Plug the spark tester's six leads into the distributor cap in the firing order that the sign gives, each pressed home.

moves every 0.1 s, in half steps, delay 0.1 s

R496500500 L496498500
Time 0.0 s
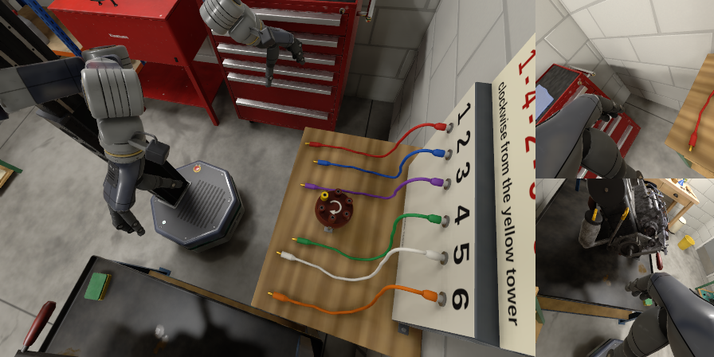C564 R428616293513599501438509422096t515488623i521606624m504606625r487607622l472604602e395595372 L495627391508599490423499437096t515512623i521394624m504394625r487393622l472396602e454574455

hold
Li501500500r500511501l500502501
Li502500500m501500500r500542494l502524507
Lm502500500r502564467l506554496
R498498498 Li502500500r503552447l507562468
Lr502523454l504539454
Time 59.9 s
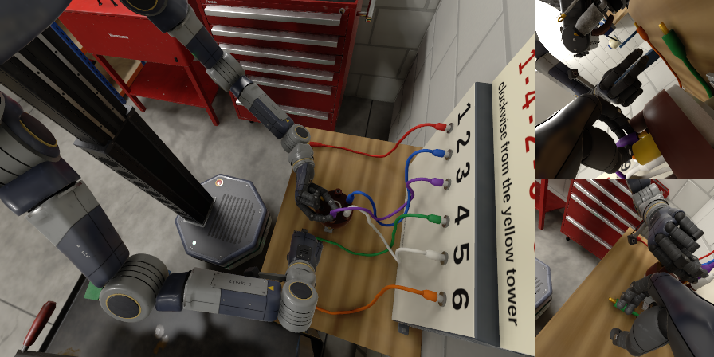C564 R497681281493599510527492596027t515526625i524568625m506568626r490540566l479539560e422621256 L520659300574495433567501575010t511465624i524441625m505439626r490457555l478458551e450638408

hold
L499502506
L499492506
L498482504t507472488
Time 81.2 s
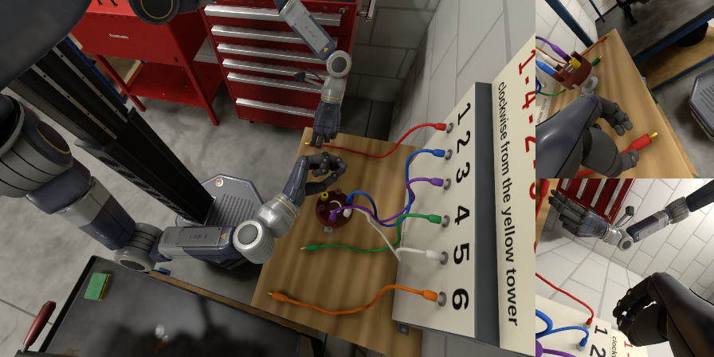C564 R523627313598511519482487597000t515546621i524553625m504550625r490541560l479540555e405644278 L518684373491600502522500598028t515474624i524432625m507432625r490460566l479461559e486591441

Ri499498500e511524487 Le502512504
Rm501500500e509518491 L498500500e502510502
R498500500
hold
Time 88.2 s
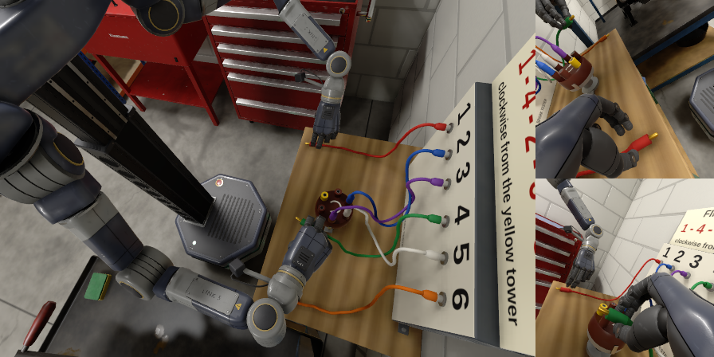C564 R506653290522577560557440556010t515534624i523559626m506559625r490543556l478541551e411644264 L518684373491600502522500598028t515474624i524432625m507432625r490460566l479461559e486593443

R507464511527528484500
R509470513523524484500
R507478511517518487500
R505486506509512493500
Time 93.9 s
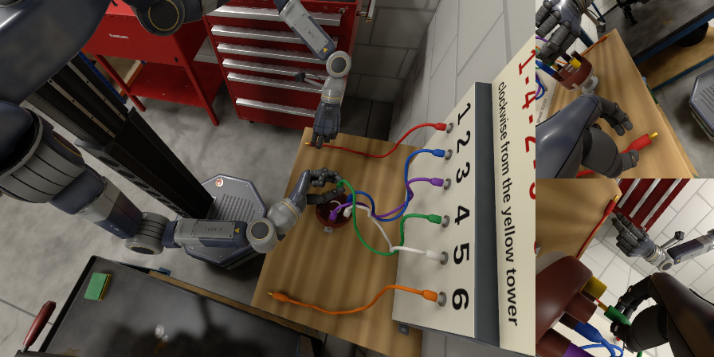C564 R525656317599505511489506599010t519533624i525559626m508557624r490543556l478541551e402654289 L518685373491600502522500598028t515474624i524432625m507432625r490460566l479461559e486595443

R498510500498500502500 L496536498
R498514502494498503500 L498528500
R500516504490498505500 L498516500
R500512502 L498508500
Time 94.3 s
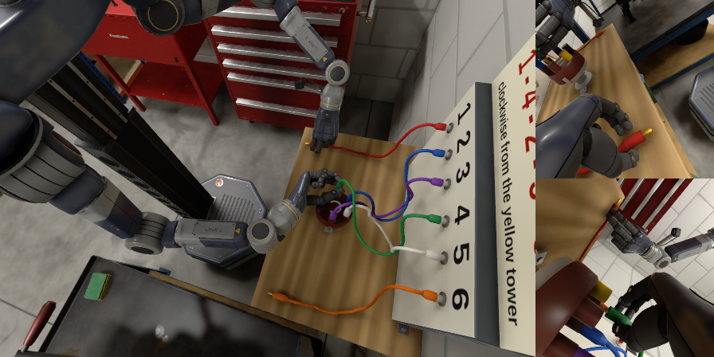C564 R525658317599507511489508599010t516534624i524559626m505558625r490543556l478541551e402654289 L518692372491600502522500598028t515474624i524432625m507432625r490460566l479461559e486599441

hold
hold
hold
R498500498
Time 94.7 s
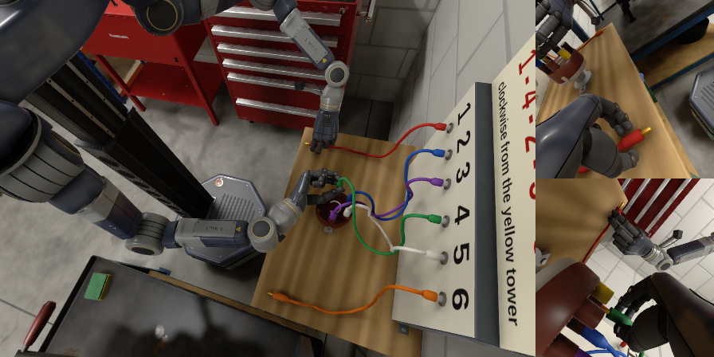C564 R526659318599508511488511599010t514534624i524559626m504559626r490543556l478541551e403654288 L518692372492600502522500598027t515474624i524432625m507432625r490460566l479461559e486599440

R496490498 Lm500499501
R498484498
R498480500
R498486502 Lt500499500
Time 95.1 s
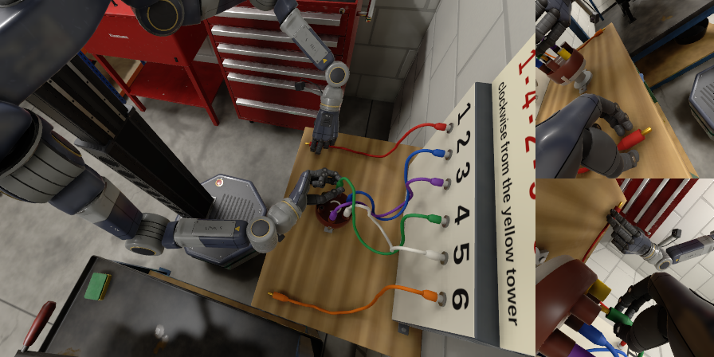C564 R526657317599509511488511599010t514534624i524559626m505559625r490543556l478541551e403654288 L518692372491600502522500598028t515475624i524432625m507433625r490460566l479461559e486599441

R498492502 Lm499498502
hold
hold
Rt502535482i496479490m501484491
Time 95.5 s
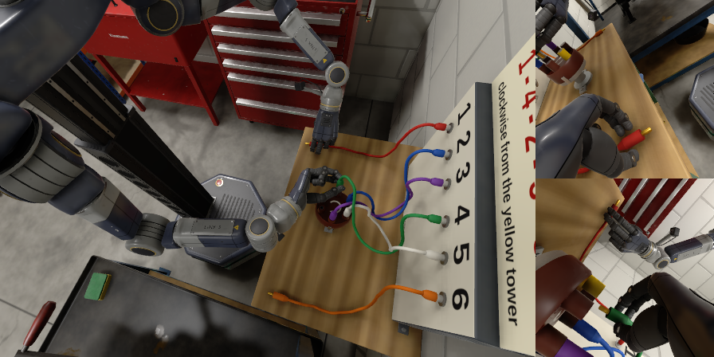C564 R525655317599509511488511599010t514534624i524559626m505559626r490543556l478541551e403654288 L518692372491600502522500598027t515474624i524432625m506433625r490460566l479461559e486599441

hold
R500500500i494481491
Rt505536482i491487494m496481489 Lm500497501
Rt508536482i491488495m495480489
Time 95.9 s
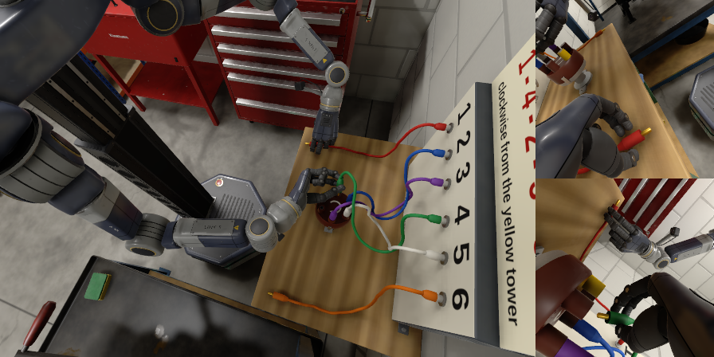C564 R526655317599509511488511599008t511534623i530554624m510561626r490543556l478541551e403654288 L518692372491600502522500598026t515474624i524432625m506433625r490460566l479461559e486599441

R500498502
Ri494483492m500481490 Lm500497502
Rt508535483i495480491m501482491 Lm500497502
Lm500496502
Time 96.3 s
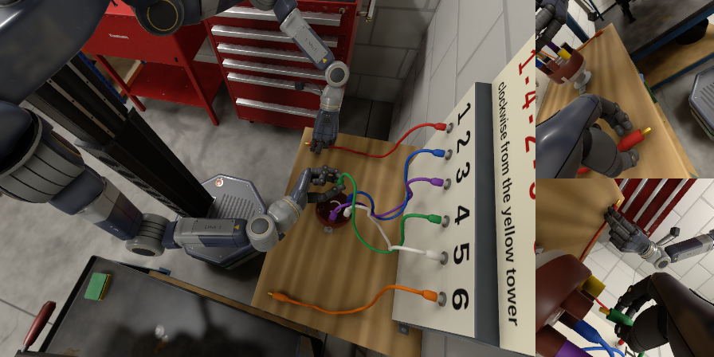C564 R526655318599509511488511599010t513534624i525559626m504560625r490543556l478541551e403654288 L518692372491600502522500598027t515474625i524432625m506433625r490460566l479461559e486599441

hold
R498500498504500500500
R498504498512500499500i495479490
R498506498516500497500
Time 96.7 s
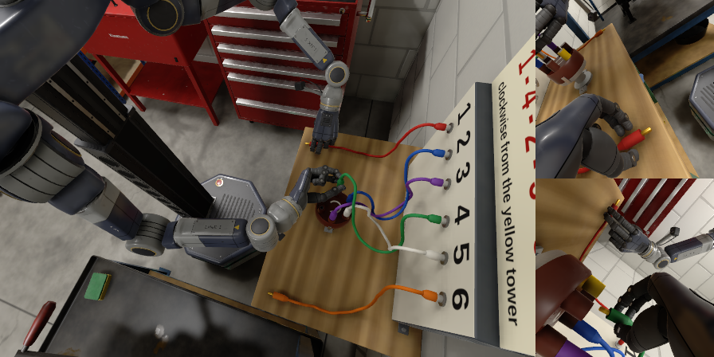C564 R526655317599509511488508599010t513534624i525558626m504559625r490543556l478541551e403654288 L518692372491600502522500598027t515474625i524432625m506433625r490460566l479461559e486599441

R498506498518500498500
R498506498520502498500t506539481i490482493m501481491 Lm501496502
R498508498520502500500
R498506498514500499500
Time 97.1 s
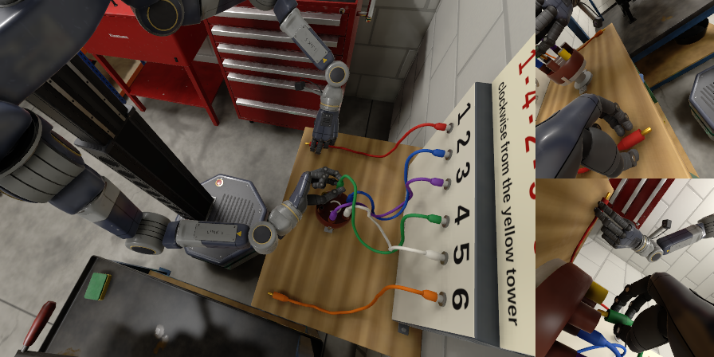C564 R526657317599506511489496599009t514534624i529556625m504559625r490543556l478541551e403654289 L518692372491600502522500598027t515474625i524432625m506433625r490460566l479461559e486599441

R498502498506500499500i492479491m500480489 Lm500495501
hold
hold
hold
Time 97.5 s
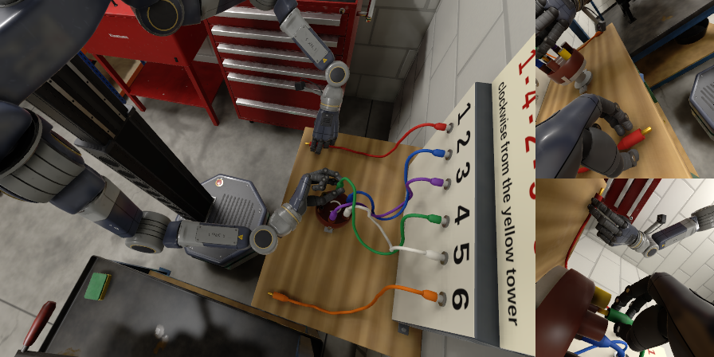C564 R526658317599505511489489599009t514535624i531557626m502560626r490543556l478541551e402654290 L518692372491600502522500598027t515474625i524432625m507432625r490460566l479461559e486599441

Lm500496502
hold
hold
Lm499496502
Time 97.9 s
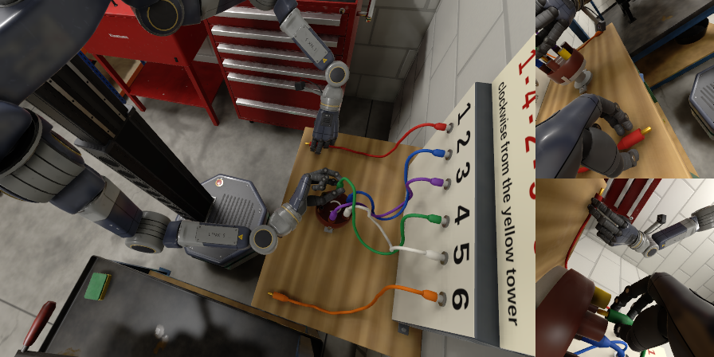C564 R526658317599505511489489599009t513534624i531557626m501559625r490543556l478541551e402654290 L518692372491600502522500598027t515474624i524432625m507432625r490460566l479461559e486599441

hold
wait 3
Rt507539480m504480490 Lm500496503
hold
hold
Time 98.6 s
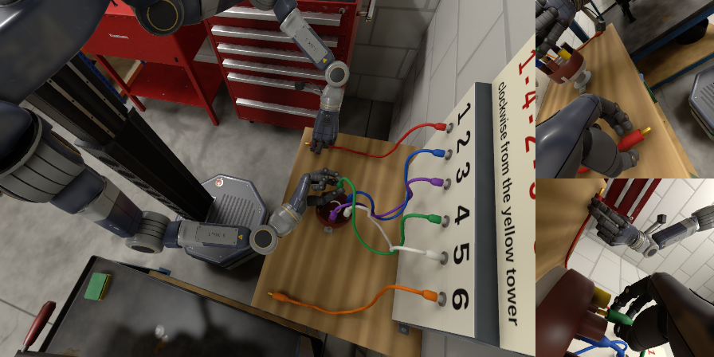C564 R526658317599505511489489599009t514534624i531556626m508560626r490543556l478541551e402654289 L518692372491600502522500598027t515474624i524432625m506433626r490460566l479461559e486599441

hold
hold
Lm501495502
hold
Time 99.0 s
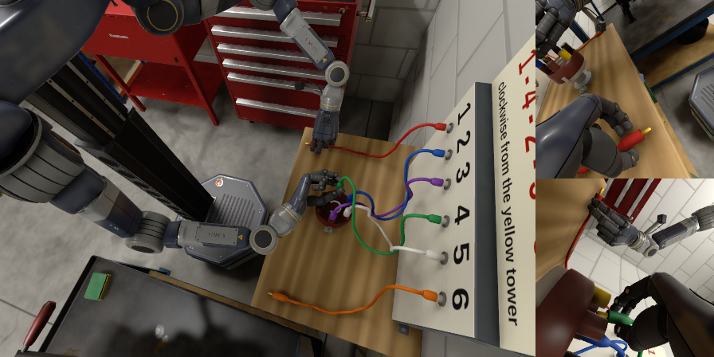C564 R526658317599505511489489599009t513534624i531555626m510561626r490543556l478541551e402654289 L518692372491600502522500598027t515474624i524432625m506433626r490460566l479461559e486599441

hold
hold
Lm500494501
hold
hold
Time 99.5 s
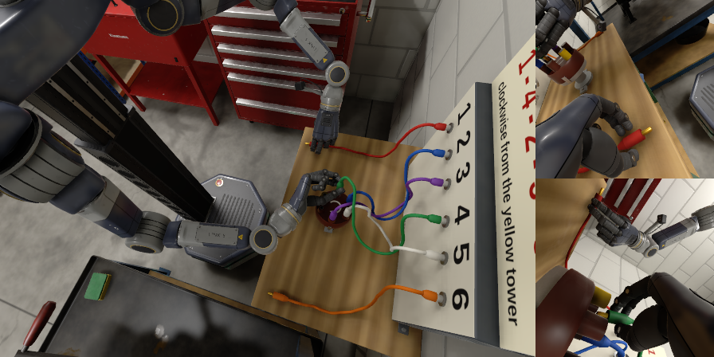C564 R526658317599505511489489599009t513534624i531555626m510561627r490543556l478541551e402654290 L518692372492600502522500598027t515474624i524432625m507432625r490460566l479461559e486599441

R500496504t507538481i489482492
R499496508t507536483i490484493m495480489
R499496510t507534484m495481490
R499498508t506533486i497481492m494482491 Lm499495502
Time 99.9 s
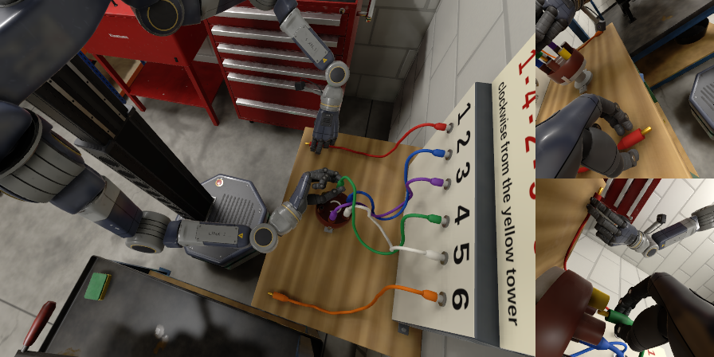C564 R526657318599505511489489599010t513534624i525557626m511560626r490543556l478541551e402654290 L518692372492600502522500598027t515474625i524432625m507432625r490460566l479461559e486599441

Ri495483493
R498500502t505532486m495483492
Rt504532486m500485493
Rt502532486 Lm500496502
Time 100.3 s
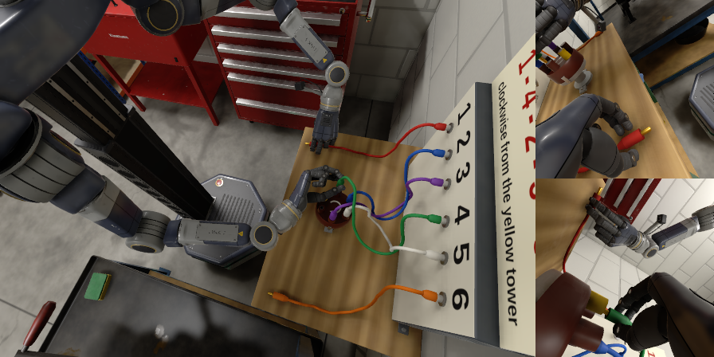C564 R526657319599505511489489599010t515533625i523558627m504558626r490543556l478541551e402654290 L518692372491600502522500598027t515474624i524432625m506432625r490460566l479461559e486599441

Rm501487493
Rt501531486
hold
Rt500531487
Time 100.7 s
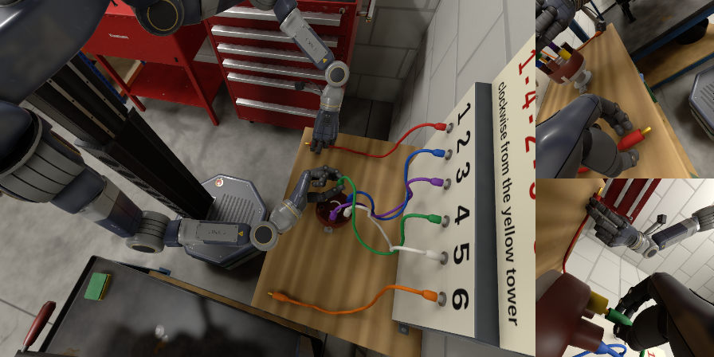C564 R526657319599505511489489599010t514534624i523558627m505559626r490543556l478541551e402654290 L518692372491600502522500598027t515474624i524432625m506432625r490460566l479461559e486599441

Lm501496503
hold
Rt500530487 L498502500
hold
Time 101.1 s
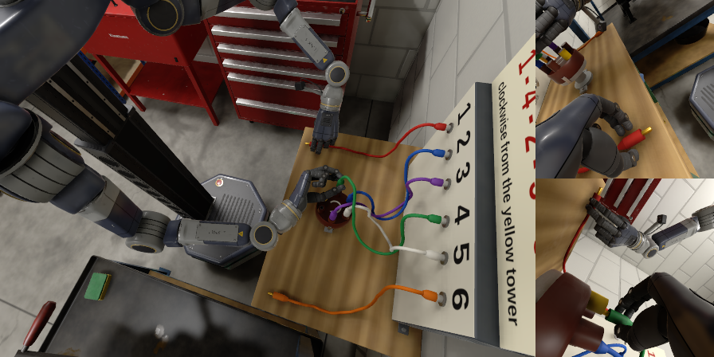C564 R526657319599505511489489599010t512533625i523558626m505559626r490543556l478541551e402654290 L518692372492600502522500598027t515474624i524432625m507433626r490460566l479461559e486599441

Lm500495502
Rt500530487i498484493
hold
Lm500495501
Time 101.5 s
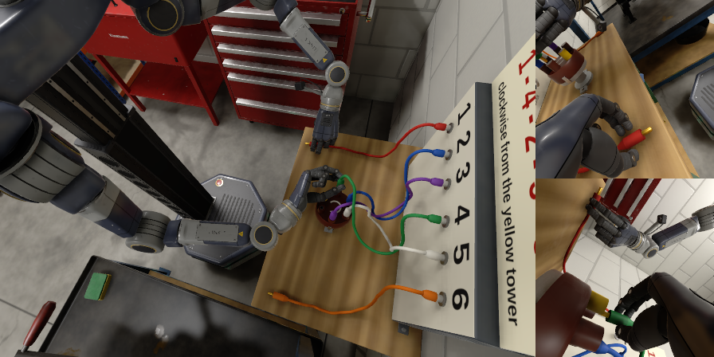C564 R526657319599505511489489599010t510534624i524557626m505560626r490543556l478541551e402654290 L518692372492600502522500598027t515474624i524432625m507432626r490460566l479461559e486599441

Rt501530488i497487495
hold
hold
hold
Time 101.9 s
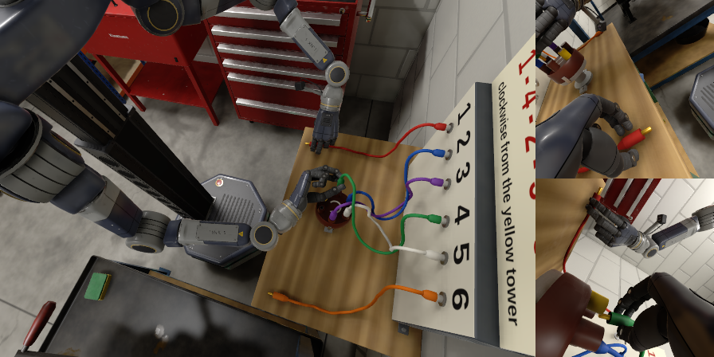C564 R526657319599505511489489599009t507534624i524556626m505560626r490543556l478541551e402654290 L518692372492600502522500598027t515474624i524432625m506432625r490460566l479461559e486599441

hold
hold
hold
hold
hold
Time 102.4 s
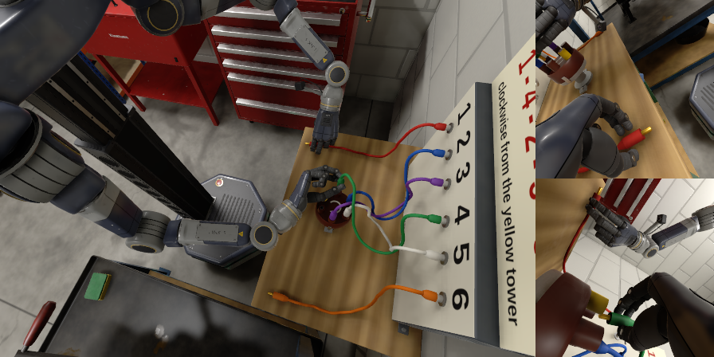C564 R526657319599505511489489599009t507534624i524556626m505560626r490543556l478541551e402654290 L518692372492600502522500598027t515474624i524432625m506432625r490460566l479461559e486599441

Lm499495502
hold
hold
hold
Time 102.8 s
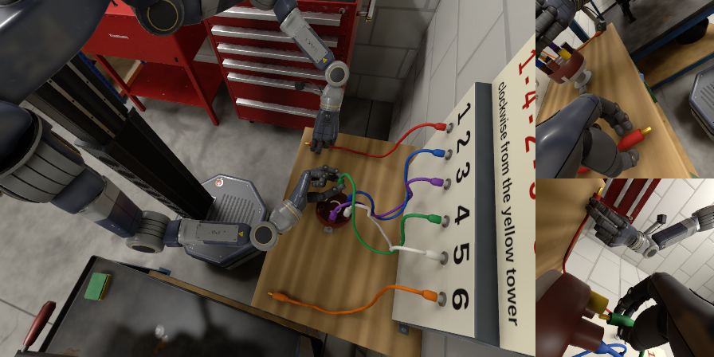C564 R526657319599505511489489599009t507534624i524556626m505560626r490543556l478541551e402654290 L518692372491600502522500598027t515474624i524432625m506432625r490460566l479461559e486599441

Lm500496502
hold
Lm501496502
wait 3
R498502502
R498508504
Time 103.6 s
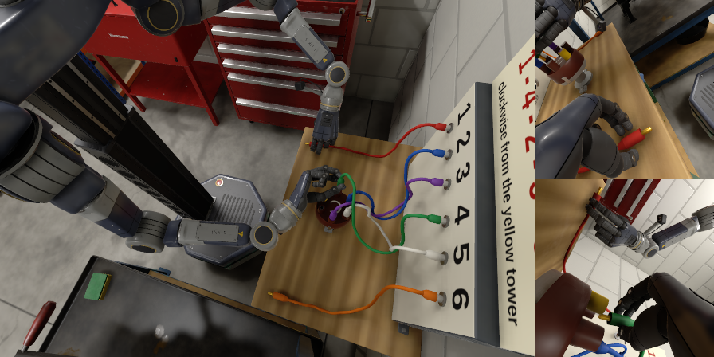C564 R526657319599505511489489599009t507534624i524556626m505561626r490543556l478541551e402654290 L518692372492600502522500598027t515474624i524432625m507432625r490460566l479461559e486599441

R498510502
R498508500
R498506500
R498506500
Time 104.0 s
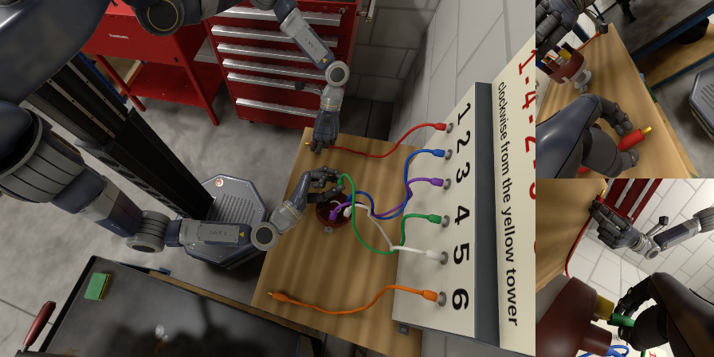C564 R526660319599505511489489599009t506534624i524556626m505561626r490543556l478541551e402654290 L518692372492600502522500598027t515474624i524432625m507432625r490460566l479461559e486599441

hold
Rt506529488i498488495m500484493
hold
hold
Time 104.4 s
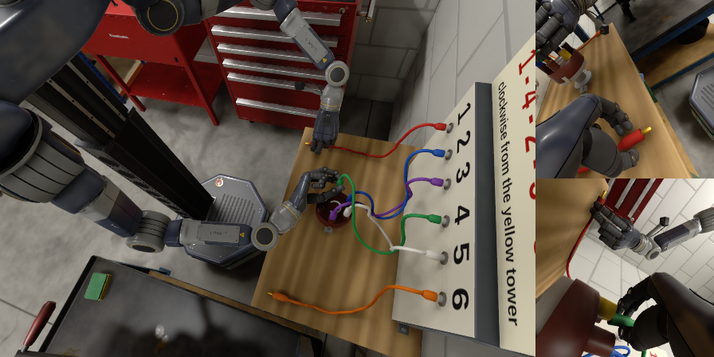C564 R526660319599505511489489599009t506534624i524555626m506561627r490543556l478541551e402654290 L518692372492600502522500598027t515474624i524432625m507432625r490460566l479461559e486599441

Ri497489496m499483492 Lm500496502
hold
hold
hold
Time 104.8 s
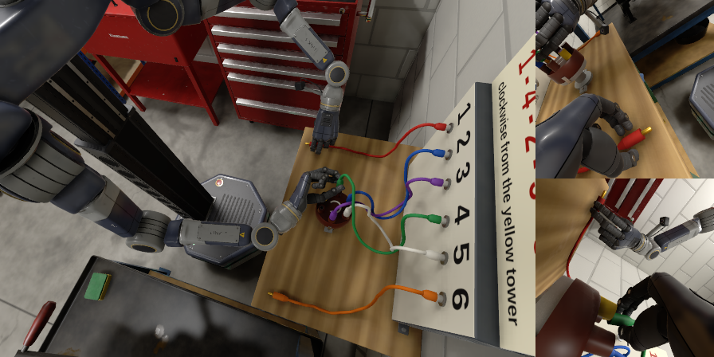C564 R526660319599505511489489599009t507535624i525556626m507561627r490543556l478541551e402654290 L518692372492600502522500598027t515474624i524432625m506432625r490460566l479461559e486599441

Rt507528489i497488495m498482491 Lm499495501
hold
hold
Lm500496502
hold
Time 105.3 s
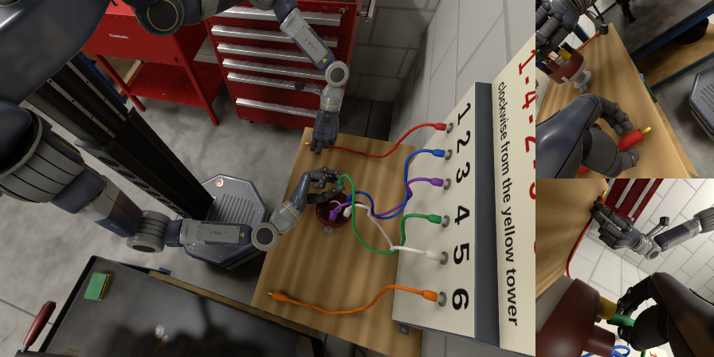C564 R526660319599505511489489599009t507535624i525556626m507561627r490543556l478541551e402654290 L518692372491600502522500598027t515474624i524432625m506431625r490460566l479461559e486599441

hold
hold
hold
Lm501496502
hold
hold
Rt508529488
hold
hold
hold
Lm500497502
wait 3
R498500500
R496500498
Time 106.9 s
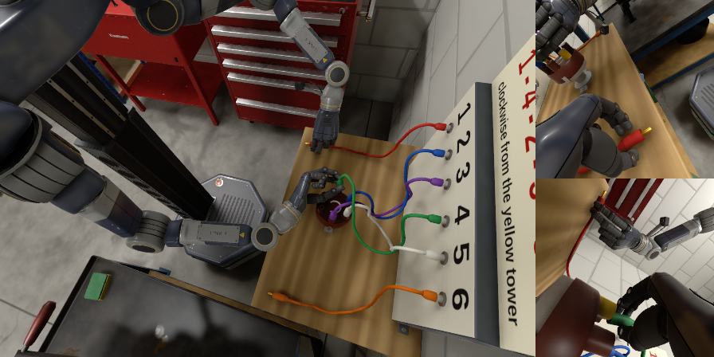C564 R526660319599505511489489599009t507535624i525556626m507561627r490543556l478541551e402654290 L518692372492600502522500598027t515474624i524432625m506432626r490460566l479461559e486599441

R497502494
R497504492
R497504492 Lm500496501
R499506492
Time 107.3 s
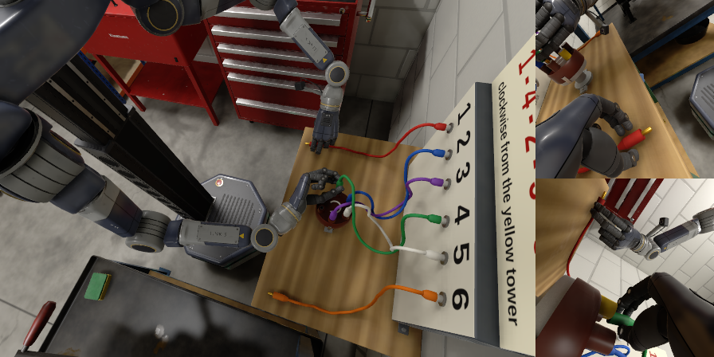C564 R525660318599504512489489599009t508535624i525557626m507561627r490543556l478541551e402654290 L518692372492600501522500598027t515474624i524432625m506432626r490460566l479461559e486599441

R499508492t508528489m498481491
hold
hold
R498504496t510528489i497486495m502483492
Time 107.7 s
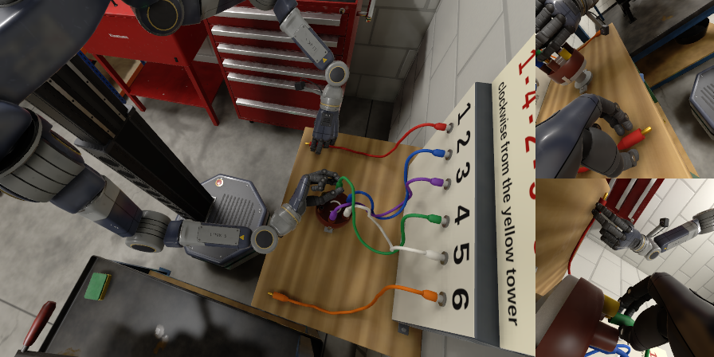C564 R525661318599504512489489599009t506535624i525557626m503561627r490543556l478541551e402654290 L518692372492600502522500598027t515474624i524432625m506431625r490460566l479461559e486599441

hold
Lm500497502
Rt510528489i496487495m499481491
hold
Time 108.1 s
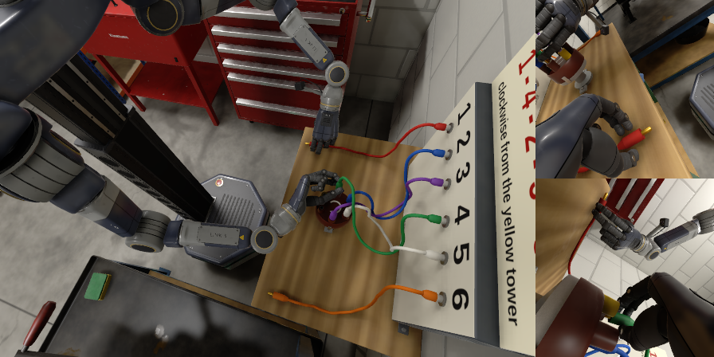C564 R525661318599504512489489599009t507535624i526557626m507561627r490543556l478541551e402654290 L518692372492600502522500598027t515474624i524432625m506432625r490460566l479461559e486599441

Lm500497501
hold
Lm500497501
Rt511529489
hold
